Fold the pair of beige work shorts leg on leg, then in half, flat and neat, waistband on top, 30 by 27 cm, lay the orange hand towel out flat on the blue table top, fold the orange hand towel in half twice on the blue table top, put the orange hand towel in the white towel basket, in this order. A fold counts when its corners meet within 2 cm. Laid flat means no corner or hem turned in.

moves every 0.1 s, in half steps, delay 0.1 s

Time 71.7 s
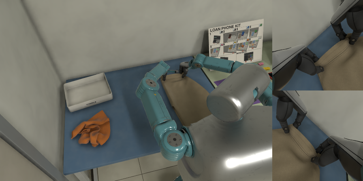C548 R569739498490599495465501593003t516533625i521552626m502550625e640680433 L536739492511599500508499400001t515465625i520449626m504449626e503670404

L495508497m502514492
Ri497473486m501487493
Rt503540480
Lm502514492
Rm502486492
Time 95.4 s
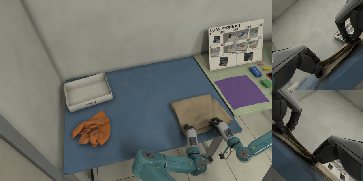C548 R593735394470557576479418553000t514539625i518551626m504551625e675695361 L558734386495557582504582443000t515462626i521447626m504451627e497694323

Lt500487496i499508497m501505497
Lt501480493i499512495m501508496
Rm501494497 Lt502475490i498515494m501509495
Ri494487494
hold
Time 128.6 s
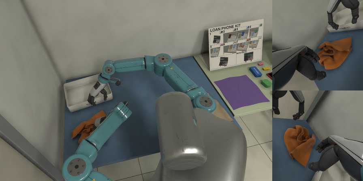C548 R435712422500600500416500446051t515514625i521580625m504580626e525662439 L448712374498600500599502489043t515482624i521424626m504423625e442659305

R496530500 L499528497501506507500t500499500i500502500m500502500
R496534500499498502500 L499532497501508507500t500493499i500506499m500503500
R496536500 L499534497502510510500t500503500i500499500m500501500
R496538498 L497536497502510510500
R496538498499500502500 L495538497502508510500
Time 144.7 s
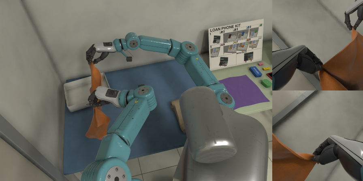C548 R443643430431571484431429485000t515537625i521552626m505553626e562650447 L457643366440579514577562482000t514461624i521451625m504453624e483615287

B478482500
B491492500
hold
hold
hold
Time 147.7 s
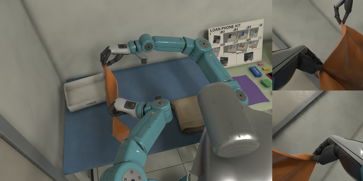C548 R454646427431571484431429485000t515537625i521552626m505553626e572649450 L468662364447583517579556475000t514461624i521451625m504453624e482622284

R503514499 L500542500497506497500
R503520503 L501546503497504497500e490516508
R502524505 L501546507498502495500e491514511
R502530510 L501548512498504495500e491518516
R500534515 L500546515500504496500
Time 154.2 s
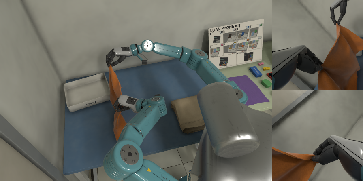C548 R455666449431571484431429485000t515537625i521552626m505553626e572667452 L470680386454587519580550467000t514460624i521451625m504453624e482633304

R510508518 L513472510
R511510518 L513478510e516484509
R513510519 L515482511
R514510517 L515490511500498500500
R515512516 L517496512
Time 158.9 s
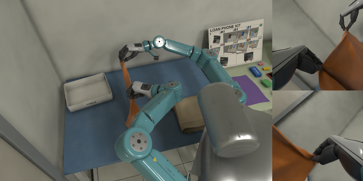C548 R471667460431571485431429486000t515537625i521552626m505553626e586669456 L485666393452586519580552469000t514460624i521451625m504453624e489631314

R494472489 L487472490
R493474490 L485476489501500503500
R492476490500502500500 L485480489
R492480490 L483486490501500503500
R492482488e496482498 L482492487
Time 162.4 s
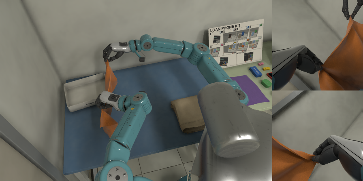C548 R453656447430571492430429492000t515537625i521552626m505553626e573659452 L453667380452585519579552469000t514460624i521451625m504453624e475637293

R502528521 L507536523
R503526523 L509526524
R505524527500502500500 L514520526
R507526532500504500500e512512503 L517518530
R509528533e509512504 L518516533
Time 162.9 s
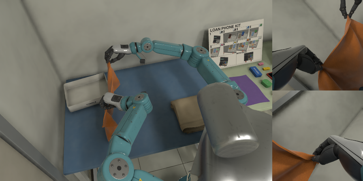C548 R454663453430571493430429493000t514537625i521552626m505553626e574664453 L456675386453586519580550469000t514460624i521451625m504453624e476640300

R510528531500502500500 L521512532
R511528529500502500500 L521512525
R511526523500502500500 L521512521
R513526515 L523514513
R514526508501502498500 L521514507499500497500
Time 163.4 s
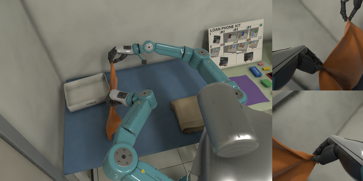C548 R456669460430571494430429494000t514537625i521552626m505553626e576667454 L460679393453586519580550469000t514460624i521451625m504453624e478642307

R515526507 L520514505
R515526505499500497500 L521514503
R515524505499500497500 L521514503e508498512
R515522505 L519514502499500497500
R518524504501500498500 L519512502
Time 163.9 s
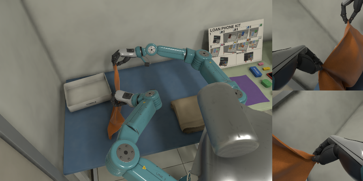C548 R461676462431572495428431495000t514537625i521552626m505553626e581671455 L466683394454587518581549468000t514460624i521451625m504453624e480643311

R518524504500500496500 L519514502
R516522503 L518512504498500499500
R516520503 L517512501
R515518500501498498500 L517512501499500497500
R514516502 L515512500
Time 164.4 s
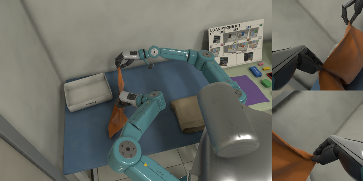C548 R465682463432573495427432495000t514537625i521552626m505553626e585673456 L471686395455588517582548468000t514460624i521451625m504453624e481644313

R514516502501500498500 L514510502
R513514501 L513508501
R509510500
hold
L500500500
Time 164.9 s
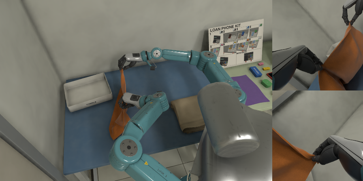C548 R468686463433574495426433494000t514537625i521552626m505553626e588674456 L474688395456588517582547468000t514460624i521451625m504453624e482645315

hold
hold
hold
hold
hold
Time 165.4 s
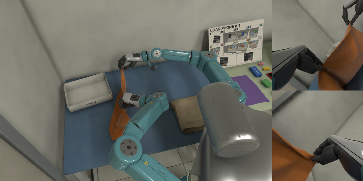C548 R468686463433574495426433494000t514537625i521552626m505553626e588674456 L474688395456588517582547468000t514460624i521451625m504453624e482645315

hold
hold
hold
hold
hold
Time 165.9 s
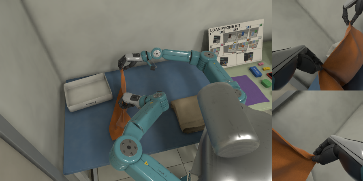C548 R468686463433574495426433494000t514537625i521552626m505553626e588674456 L474688395456588517582547468000t514460624i521451625m504453624e482645315

hold
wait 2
B499499500
B491492500
B479482500
B470475500
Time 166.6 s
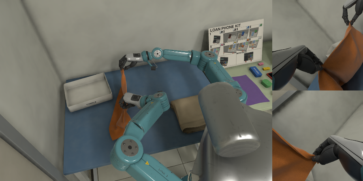C548 R473686464434575495426433494000t514537625i521552626m505553626e593674457 L478689396457588517582547468000t514460624i521451625m504453624e487645316

B469474500
B476480500
B489490500
hold
hold
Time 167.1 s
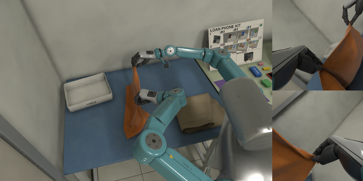C548 R487686467433574495426433494000t514537625i521552626m505553626e606674460 L493688399456588517582547468000t514460624i521451625m504453624e500645319

hold
hold
hold
hold
hold
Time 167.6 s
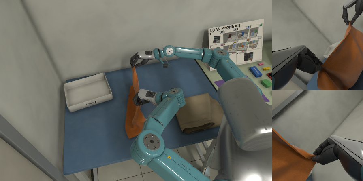C548 R486686467433574495426433494000t514537625i521552626m505553626e606674460 L492688399456588517582547468000t514460624i521451625m504453624e499645319

hold
hold
hold
hold
hold
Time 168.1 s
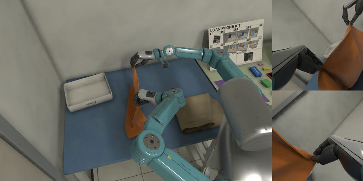C548 R486686467433574495426433494000t514537625i521552626m505553626e606674460 L492688399456588517582547468000t514460624i521451625m504453624e500645319

hold
hold
R504506500 L503506499
R507512499501502498500 L503510499
R511518501 L504516500499500497500
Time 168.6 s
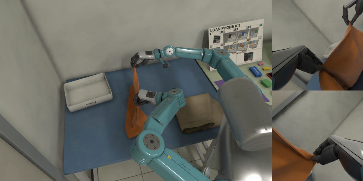C548 R487687467434575495426433494000t514537625i521552626m505553626e607674460 L492689399456588517582547468000t514460624i521451625m504453624e499646319

R511518501499502497500 L505518498
R513522500 L505520498499500497500
R516524499500502496500 L507520499499500497500
R517528501 L509522500499500497500
R517526501502502496500 L510524498497500497500e496524505
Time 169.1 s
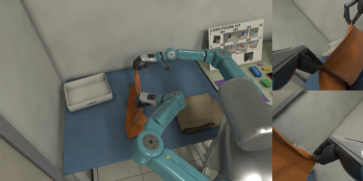C548 R491693467435576496424435496000t514537625i521552626m505553626e610675460 L494694399458589517583545468000t514460624i521451625m504453624e499649320

R518528499500502496500 L510524498497500497500e494530504
R520528500500502496500 L512524499499500497500e494532504
R522532499500502496500 L513528500500500496500e494536504
R522532499500502496500 L514530498498500495500e494544504
R522530499500502496500 L514528498e496546505
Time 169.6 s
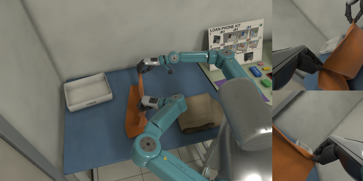C548 R496701467438579498421438497000t514537625i521552626m505553626e615675460 L497701398462591515585541467000t514460624i521451625m504453624e498658321

R524532500501502494500 L516528499499500497500e499546506
R526532501501502494500 L518530499497500497500
R526532501500504496500 L516530499497500497500
R527532499500502496500 L518530499498500495500
R526530501501502494500 L520530500
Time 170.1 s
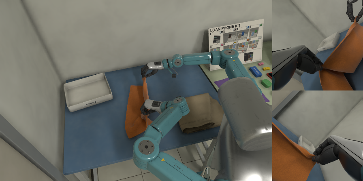C548 R502708467441581499419441499000t514537625i521552626m505553626e620675460 L501708398464592514586539466000t514460624i521451625m504453624e498666323

R526530501499502493500 L520530500498500495500
R526528501499502493500 L520528500498498495500
R529530500500502491500 L522528501498498495500
R529528500502502492500 L523528502498500495500e508528510
R528528502501502494500 L523528502498500495500e509538509
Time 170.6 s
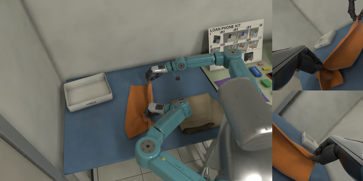C548 R510717467447585500415447500000t514537625i521551626m505553626e626675460 L507717398469594512588534466000t514460624i521451625m504453624e500672326

R527526499499502493500 L524528500498498495500e511536509
R526526501499502493500 L524524500498498495500
R526524501499502493500 L526524501498498495500
R526524501501502494500 L523524502498498495500
R526522501501502494500 L523522502498500495500
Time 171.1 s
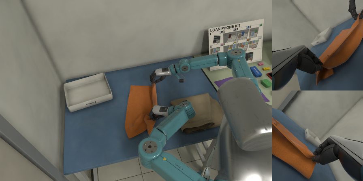C548 R517724467452588501412452502000t514537625i521551626m505553626e630675459 L514724398473596510590529467000t514460624i521451625m504453624e504679329

R524520500501502494500 L523520502498500495500
R522518499498502495500 L522518501
R520516500500502496500 L520518500499498497500
R517514501500502496500 L520516500499498497500
R515512500500500496500 L517514501499500497500
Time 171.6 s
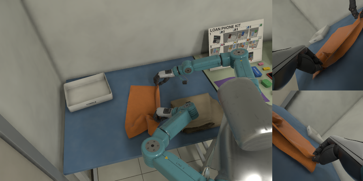C548 R523728467456590502410456504000t514537625i521551626m505553626e634674458 L520728398476597509591526468000t514460624i521451625m504453624e507683331

R515512500500500496500 L514512502499500497500
L508508502499500497500e506514501
hold
hold
hold
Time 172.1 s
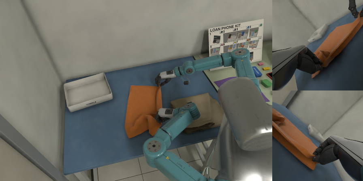C548 R525730467458591502409458504000t514537625i521551626m505553626e635674458 L522730399477597508591524467000t514460624i521451625m504453624e508685331

hold
L503508499499498497500
L504516500500498496500
L508518502498498495500
L508516502496496494500
L511510501497496492500
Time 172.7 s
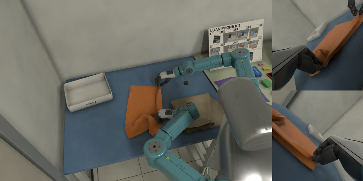C548 R525730467458591502409458504000t514537625i521551626m505553626e635674458 L523734399481598506593520469000t514460624i521451625m504453624e509687332

L511504501499496493500
hold
L504500500
hold
hold
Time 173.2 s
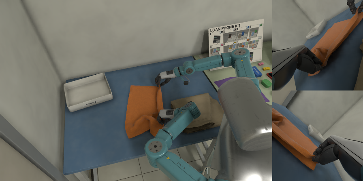C548 R525730467458591502409458504000t514537625i521551626m505553626e635674458 L525734399484599505594517471000t514460624i521451625m504453624e510688332

hold
Lt506467483i497522489m501508495
Lt503488495i499501499m500493500
Lt501515500i500480501m500480501
Lt501525501i500475501m500476501
Lt502528500i499476499m501481500
Lt501515500i500486499m500486500
Lt500504500i500495499m500493500
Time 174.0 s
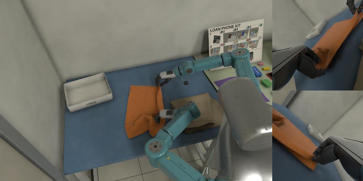C548 R525730467458591502409458504000t514537625i521551626m505553626e635674458 L525734399484599505594517471042t515484624i521425626m504427625e510688332

hold
hold
Lt500499500
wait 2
L502494501
L505484498
L508476497500502500500
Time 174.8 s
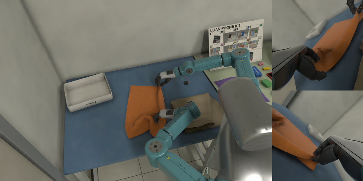C548 R525730467458591502409458504000t514537625i521551626m505553626e635674458 L525733399484599505594517471047t515484625i521422625m504422625e510688333

L503474497499504497500
L500476496
L499476493498502495500
L498476490498502495500e487482494
L498476490499504497500e485474493
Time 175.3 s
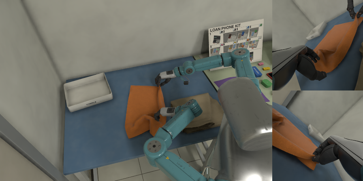C548 R525730467458591502409458504000t514537625i521551626m505553626e635674458 L526727397487599504594514468047t515484625i521422625m504422625e508685332

L496474489499504497500e485472493
L497474488e484472491
L495476487497502497500e484474491
L495478487497502497500e485474489
L493480486500502496500e483474488
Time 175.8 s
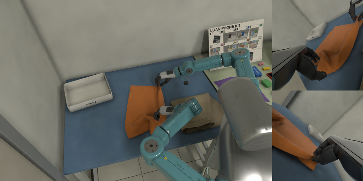C548 R525730467458591502409458504000t514537625i521551626m505553626e635674458 L525720394489599504593511465047t515484625i521422625m504422625e504678329

L493480486499502497500e484474486
L492484488499502497500e488476488
L493486490499502497500e490476489
L494490493e493482492
R500502500
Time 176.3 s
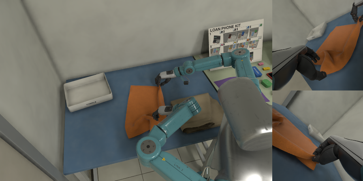C548 R525730467458591502409458504000t514537625i521551626m505553626e635674458 L524716391492600504593509464047t515484625i521422625m504422625e501672327

L500498500
hold
hold
L495506496500504500500t500497500i500501500m500501500e493494492
L488514492498508499500t500490498i500506499m500503499e484488482
L481520489499512497500t500496500i500502500m500501500e480486476
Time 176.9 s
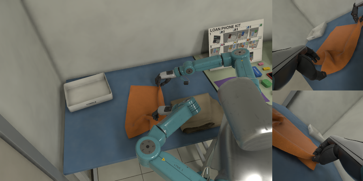C548 R525730467458591502409458504000t514537625i521551626m505553626e635674458 L523716390492600503592509462045t515483625i521423625m504423625e499670325

L479522488499512497500t500501500m500501500e478492470
L480526486499514497500
L480530486499516497500
L482534487498516499500
L483534490500518500500
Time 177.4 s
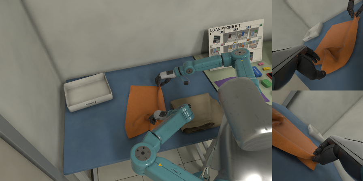C548 R525730467458591502409458504000t514537625i521551626m505553626e635674458 L517723387494600503587506450042t515481624i521425625m504424625e494671317

L488536492501518498500
L491536496499516497500e488528474
L495536497499512497500
L498536499
L500534500
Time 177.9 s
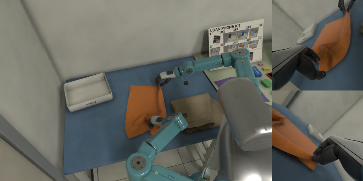C548 R525730467458591502409458504000t514537625i521551626m505553626e635674458 L515732386496600503580505440042t515481624i521425625m504424625e491676312

L500532500
L500526500
L500522500
L500514500
hold
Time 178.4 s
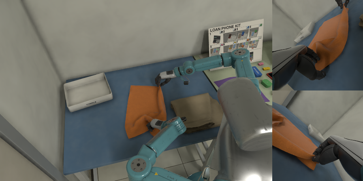C548 R525730467458591502409458504000t514537625i521551626m505553626e635674458 L515739386496600504579506439042t515481624i521425625m504425625e492681311

Lm500500501
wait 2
L500506500t500495500i500504500m500505500
L497506501
L497506503i500504500m500505500
Lt500496500i500504500m500505500
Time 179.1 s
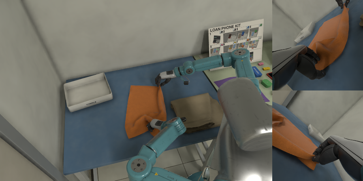C548 R525730467458591502409458504000t514537625i521551626m505553626e635674458 L514739386495600504579506439034t515478624i521427625m504429625e492681311

L497506501t500496500i500504500m500505500
L497506503t500496500i500504500m500505500
L497508503t500496500i500504500m500505500
L497508501t500496500i500504500m500505500
L497508501t500496500m500505500
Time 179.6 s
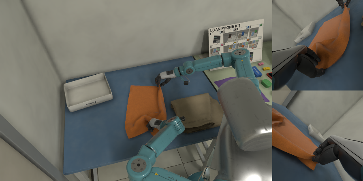C548 R525730467458591502409458504000t514537625i521551626m505553626e635674458 L513739387495600504579506439023t516472624i521433625m504436625e492681311

L497508501t500496500i501503501m500505500
L497508501t499496500i501503501m500505500
L497508501t499496500i500503501m500505500
L497508503t500495500i500505500m500505500
L497508503t500495500i500505500m500505500
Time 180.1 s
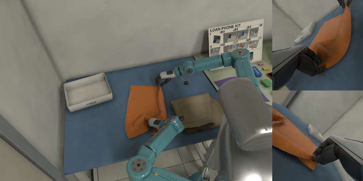C548 R525730467458591502409458504000t514537625i521551626m505553626e635674458 L512739388495600504579506439011t515467625i521438626m504443625e492681311

L497510501t500495500i500505500m500505500
L497510501t500494500i500505500m500506500e501496503
Lt500493500i500505500m500506500
Lt500497499i500506500m500502499
L501510498i500506499
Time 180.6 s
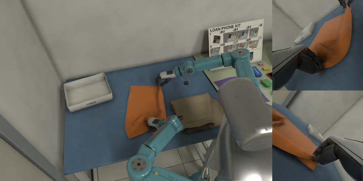C548 R525730467458591502409458504000t514537625i521551626m505553626e635674458 L511739389496600504579506439003t516465626i521445626m503448627e492680312

Lt500492498i500503499m501504498
Lt501478493i499511495m501508497
Lt503465485i498519490m501513494
Lt505457477i498525486m501516491
hold
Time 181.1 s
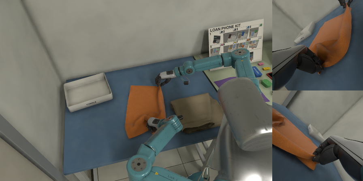C548 R525730467458591502409458504000t514537625i521551626m505553626e635674458 L511739389496600504579506439000t516463625i522447626m502449626e492680312

hold
hold
L502500496
L503490497
L503480497
